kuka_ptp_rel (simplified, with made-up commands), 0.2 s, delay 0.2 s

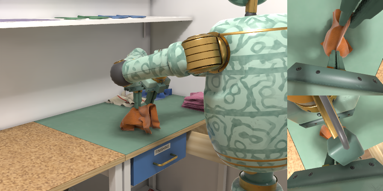R joints 73 -7 -76 89 87 -133 136, 469 99 937, 42 -3 -91, -7 -100 0, 7. L joints 80 17 -74 73 109 -115 -92, 560 91 899, -1 -1 -100, 6 100 -1, 2. Torso joints 307. Base. Camera -598 1001 1312, 75 -61 -24, -63 -78 0

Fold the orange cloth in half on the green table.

R: GRIP(5.5)
L: PTP_REL {A1 -0.12, A2 -0.12, A3 0.00, A4 -0.20, A5 -0.21, A6 0.16, A7 -0.17}
L: GRIP(0.0)
